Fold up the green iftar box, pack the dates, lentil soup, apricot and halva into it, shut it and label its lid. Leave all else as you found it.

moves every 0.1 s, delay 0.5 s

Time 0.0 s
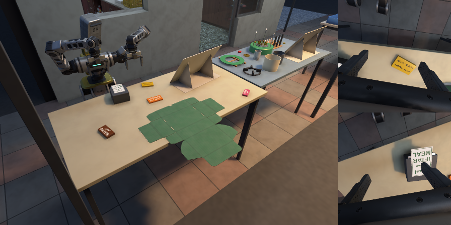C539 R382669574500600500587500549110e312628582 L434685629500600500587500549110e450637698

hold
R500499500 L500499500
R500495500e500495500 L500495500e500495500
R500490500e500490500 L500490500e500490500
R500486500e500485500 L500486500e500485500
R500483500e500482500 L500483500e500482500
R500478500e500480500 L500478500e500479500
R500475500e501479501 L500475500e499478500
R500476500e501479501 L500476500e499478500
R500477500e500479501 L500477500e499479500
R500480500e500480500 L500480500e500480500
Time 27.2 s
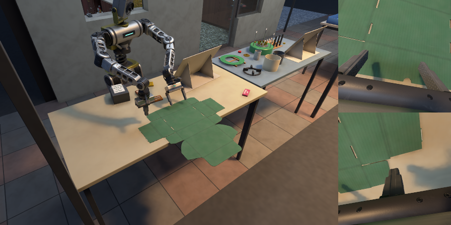C539 R467706504502600497416500445000e405628538 L520712544535578447417500445110e501642640

R501506501
hold
hold
R504503502
R507501504 L501503500
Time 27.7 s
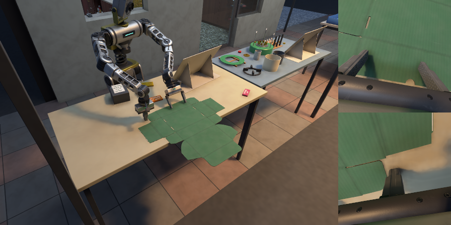C539 R465718507500600500416500445000e407635539 L520716544535577447417500445110e499645639

R509500505
R507499504
R504494502
R504488502
R504483502
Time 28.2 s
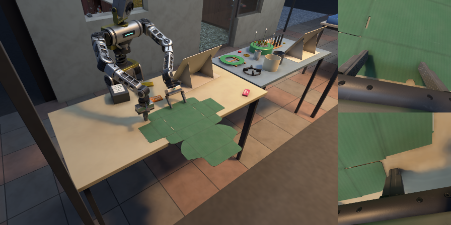C539 R465718507500600499416499445000e408635540 L520716544535577447417500445110e499645639

R505481503
R507483504
R506486503
R498494498
R490503493e494498497
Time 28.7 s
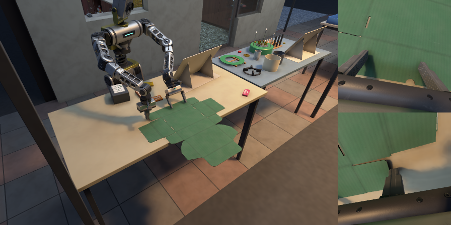C539 R468715509499600499416499445000e409634540 L520716544535577447417500445110e499645640

R489516492
R494523495
R498517499
hold
R500500499
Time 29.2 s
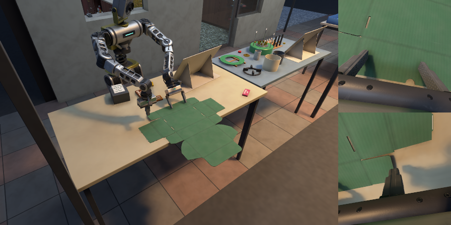C539 R468709509500600499416499445000e408630539 L520716544535577447417500445110e499645640

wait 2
R500501500
R502503501
R504506503500499500500
R507503504
R508493504
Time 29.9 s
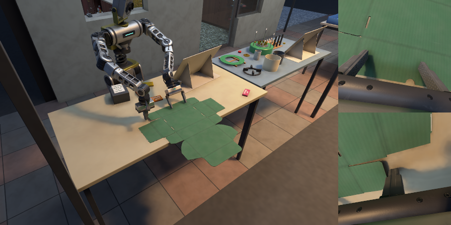C539 R466716507500600500416500445000e407633539 L520716544535577447417500445110e499645640

R508484504501500499500
R510481506502500498500
R513480509502500497500
R517480511503500495500
R520484513504500494500
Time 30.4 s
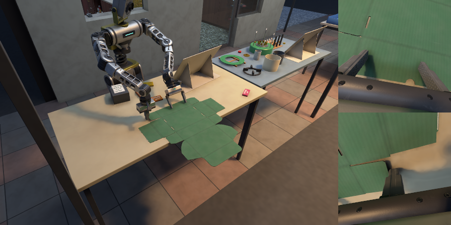C539 R467716508500600500417500444000e409634540 L520716544535577447417500445110e499645640

R522490515504499494500
R525496517504499494500
R525499515505500494500
R525502515505501493500
R524506516504500494500
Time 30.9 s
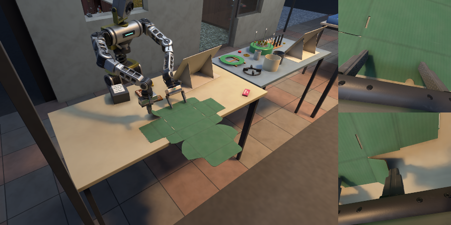C539 R473706512505600503417505445000e408629539 L520716544536577447417500444110e499645640

R523511515503500494500
R522518514503500495500
R517522510503500496500
R512522507
R506518503500500499500
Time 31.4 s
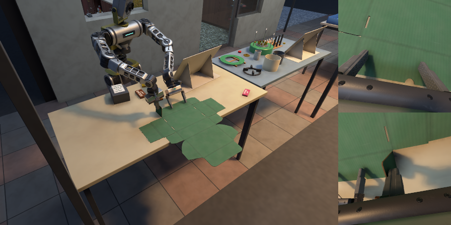C539 R486704520516598511418519446000e412630541 L520716544536577447417500444110e499645640

R504513502
R502509500
hold
R500504500
hold
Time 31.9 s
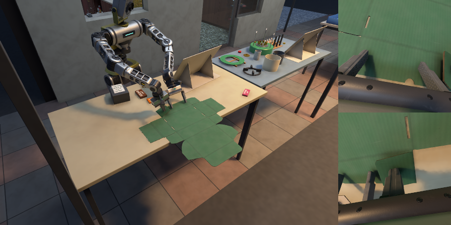C539 R495714527522596515420527447000e419637546 L520716544536577447417500444110e499645640

hold
R499490496500500501500 L498493500
R497475492499500502500 L498481500
R490465488497501504500 L501464500e513474502
R485466488496500505500 L500453500e514468503
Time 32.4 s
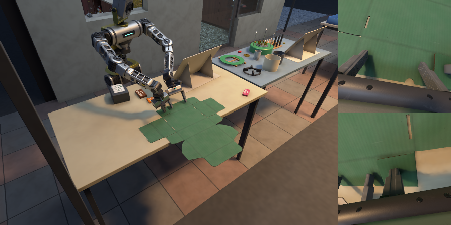C539 R495716527523596515420527447000e421639547 L520716544536577447417500444110e499645639

R488473491493500504500 L500448500
R494482496490500502500 L500452500
R497485498489500501500 L500471500
R497486498489501500540 L500491500
R496491497486502499540e491481496
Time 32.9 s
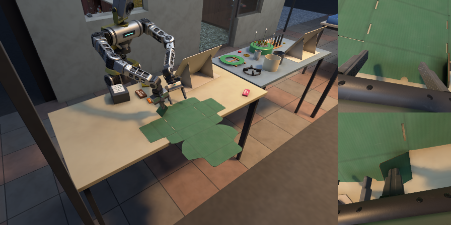C539 R492705523519598512419522446000e419634545 L520706544535577447417500445110e503639641

R495496496483502498540e491481497
R495498496483501497529e490483498
R495501497484501496500
R497517499490501497500
R499536500 L500500500
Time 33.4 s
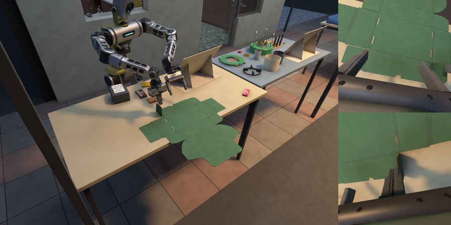C539 R489695521517598492418510444016e413623541 L520690545535578447417500445110e507628643

R500545500
R500543500
R500526500
R500508500
hold
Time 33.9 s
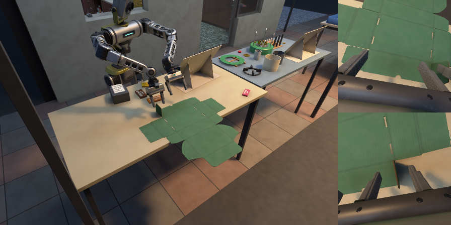C539 R487700519522592467417500445060e409617540 L520689545535577447417500445110e507628643

R500500500500500500460
R500500500500500500460
R500500500500500500460
R500499500500500500473
hold
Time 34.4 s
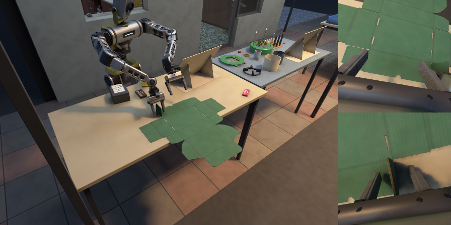C539 R487714519522592468417500445060e413627541 L520689545535577447417500445110e507628643

R500500500
hold
hold
hold
hold
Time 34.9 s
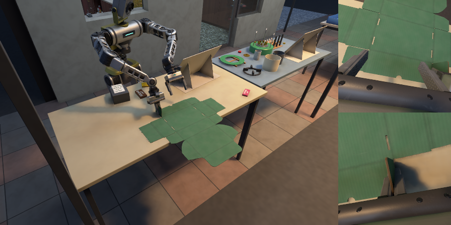C539 R487714519522592468417500445002e413627541 L520690545535577447417500445110e507628643

R492500497 L500488502501500500460
R483499494500501500500 L501476505502500499460
R475499489 L504464512504499497460
R472500486e473499491 L506459520507498495460
R470500485e470502491 L508458528509497494460
R469500486500500500500 L508461532509497494470
R469500486 L509464536508496494500
R470500486 L509466539508496495500
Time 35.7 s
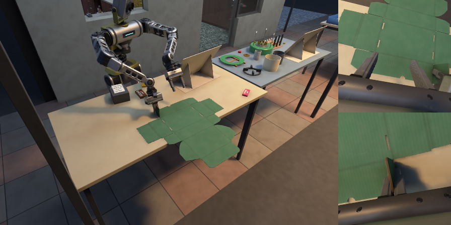C539 R482714517522592467416500445002e410626539 L520683546536578449417502444070e508625644

R470500486 L507469541506496496500
R469500486500500501500 L506471542504496497500e510475530
R469500487e469503500 L505473544502496499500
R469500487500500500500 L504475544500496501500
R468500488 L503477544498496503500
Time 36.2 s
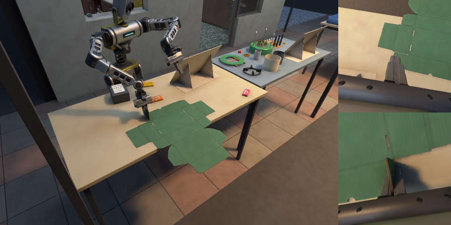C539 R466714509522592468417500445002e394625535 L524661563547580463421519441000e513609652

R469500489 L503479545496496504500
R468500489 L503479546495496505500
R468500490500500500500 L503480546495496505500
R468500491 L504481546495496506500
R468500492 L505481546496496506500
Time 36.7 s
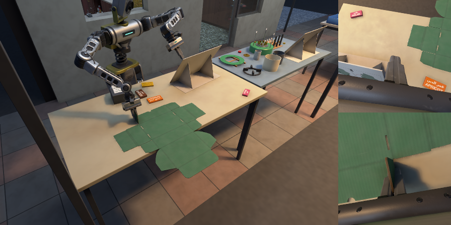C539 R449714502522592468417500444002e378626534 L526646586551580469426523437000e519597670

R468500493500500500500 L506482546497496506500
R468500494 L508482546497496506500
R472500496500500501500e477503509 L510482546498495506500
R480499498 L511483545499495505500e488509538
R490499498500500500500 L510485537500496504500
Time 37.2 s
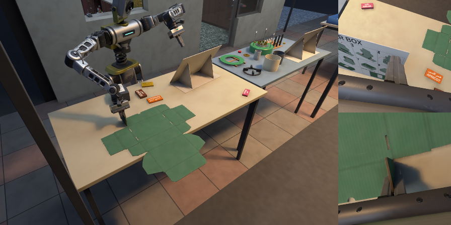C539 R432714496522592468418500443002e363625536 L528634611546581465429510430000e522596697

L508489527501497503500
L505495514
hold
hold
hold
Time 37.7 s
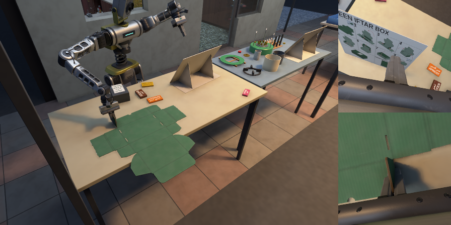C539 R417714494522592468418500443002e351626540 L532624636541584465435500424000e518601722

R500500500500500500533
hold
hold
hold
R500493500
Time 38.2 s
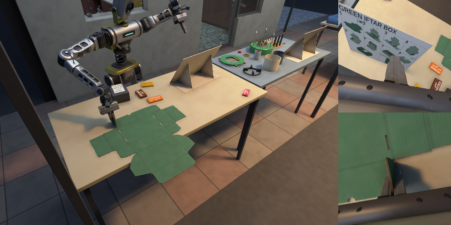C539 R417714493522592468418500443002e350626540 L534622641540585466436500423000e516602727

R500481500
R500467500
R500456501
R504451504500500500525
R510452509
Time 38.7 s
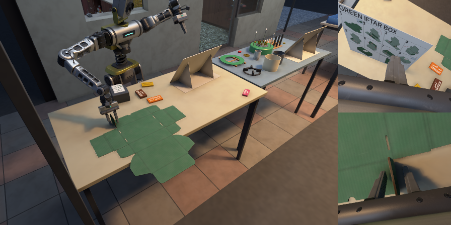C539 R417713493522592468418500443035e350626540 L534622641540585466436500423000e516602727

R519463517500496501500
R530478527500490501500
R537488533500485500500
R538492535500484500500e517494492
R538492536500484500500e521493490
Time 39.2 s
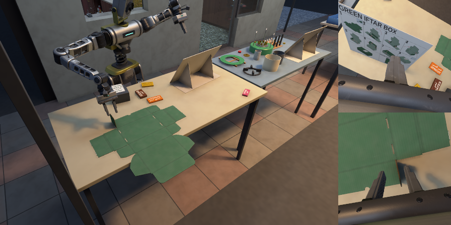C539 R418692495523592468418500443056e344624544 L534622641540585466436500423000e516602726

R538491536500484500500e524492490
R529493527501488500500e520494492
R514497513501494499500e509497497
hold
hold
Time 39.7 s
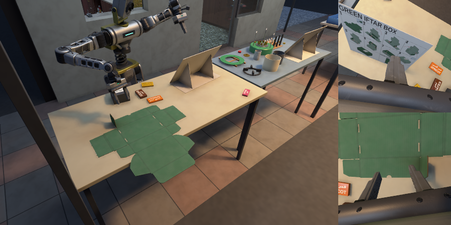C539 R435682511528592473433499426060e349621541 L534622641540585466436500423000e516602726

hold
B498500500
B494500502
B487500503
B480500505
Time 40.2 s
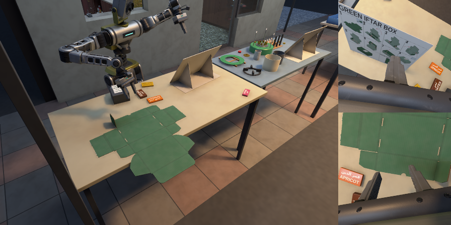C539 R445680520532592478444500417060e356619538 L534622641540585466436500423000e516602726

B474500506
B468500508
B461500510
B456499511
B451499512
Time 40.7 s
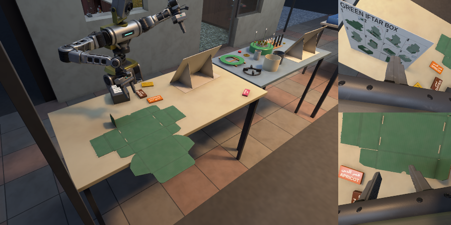C539 R443680523532592479445500417060e355619540 L531622644540585467437500423000e514602729

B446499513
B442499515
B438499516
B435499516
B432499516
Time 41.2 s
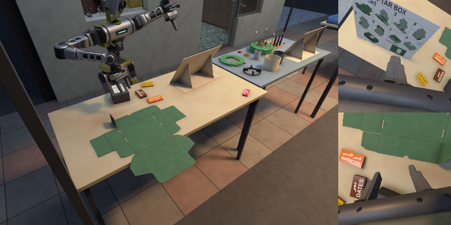C539 R432680537533592480447500415060e344619550 L516622662541585468439500420000e497602744

B431499517
B429499518
B428499518
B428499518
B429499518
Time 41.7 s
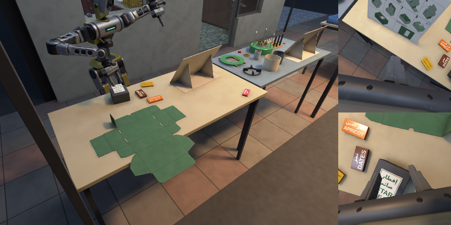C539 R413680559534592482452500412060e325619567 L489622689543585471444500417000e466602769

B430499518
B431499517
B433499516
B437499516
B441499515
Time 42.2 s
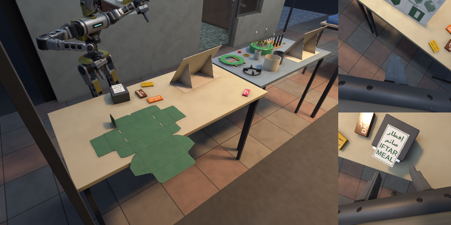C539 R388680584536592484459500409060e300619585 L456622718545585474450500413000e428602797

B444499514
B448499513
B454499512
B460500510
B465500508
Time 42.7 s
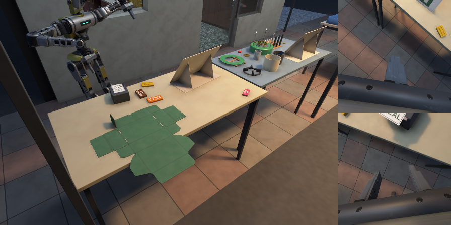C539 R364679606537592486465500406060e276619602 L423622744547585476456500410000e390602821

B471500507
B477500506
B484500504
B491500502
B497500500
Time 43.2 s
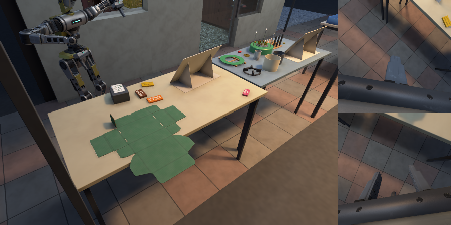C539 R347680620537592488469500405060e257619612 L399622761548585479460500409000e361602837

B500500493
B500500482
B500500471
R499500499 B500500461
R499500499 L500500499 B500500451
